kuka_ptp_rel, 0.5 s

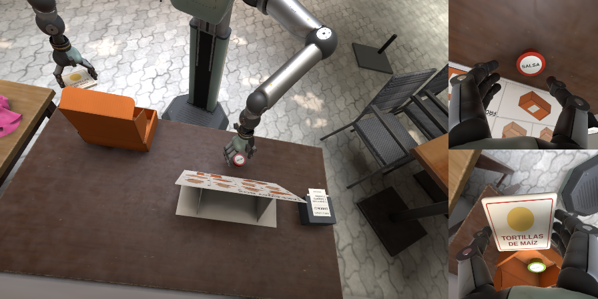R joints 109 50 -126 99 -65 5 -17, 547 -334 138, 6 -1 -100, -90 42 -6, 106, tips 0 -65 145, 23 58 147, 0 58 147, -23 58 146. L joints 95 59 -120 94 -59 -10 69, 549 433 66, 18 12 -98, -58 81 -1, 81, tips 0 50 145, 23 -49 147, 0 -49 147, -23 -49 147. Torso joints 759. Base. Camera 999 395 883, -49 -4 -87, -36 92 16

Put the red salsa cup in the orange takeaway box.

R: GRIP(91.0)
L: PTP_REL {A1 -0.62, A2 1.47, A3 -0.28, A4 1.17, A5 0.82, A6 -0.95, A7 -0.51}
L: GRIP(81.4)
